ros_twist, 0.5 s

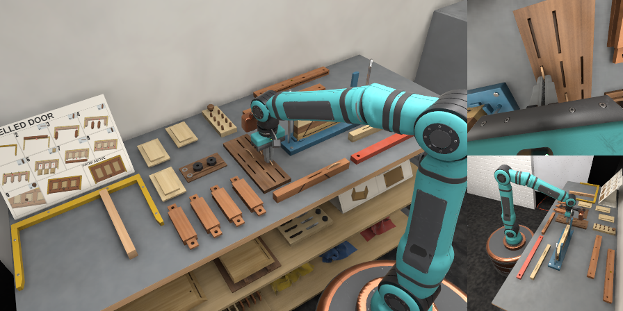R 587 218 31, 0 0 -100, -13 99 0, 3. Base. Camera -309 616 915, 72 -22 -66, -35 -93 -8

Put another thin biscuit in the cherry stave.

twist: {linear: {x: -0.007, y: -0.002, z: 0.054}, angular: {x: 0.00, y: 0.00, z: 0.11}}
gripper: {position: 0.000}
cmd_vel: {linear: {x: 0.000, y: 0.000}, angular: {z: 0.000}}
